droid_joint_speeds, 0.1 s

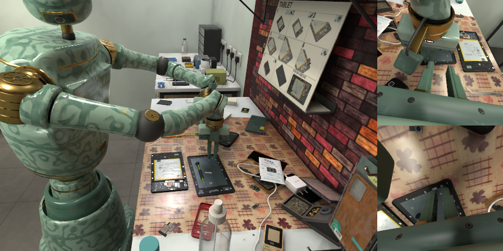R joints 82 -10 -74 47 96 -118 -1, 579 32 17, 1 -13 -99, 100 9 0, 12. L joints 75 49 -73 91 143 -63 -54, 546 119 102, 1 -85 -52, -100 0 -1, 24. Torso joints 222. Base. Camera 552 -714 553, -8 87 -48, 100 10 1

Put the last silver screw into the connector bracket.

[0.00, 0.03, 0.00, 0.06, 0.02, -0.03, 0.04, 0.89, 0.00, 0.00, 0.00, 0.00, 0.00, 0.00, 0.00, 0.78, 0.000, 0.000, 0.000, 0.00]
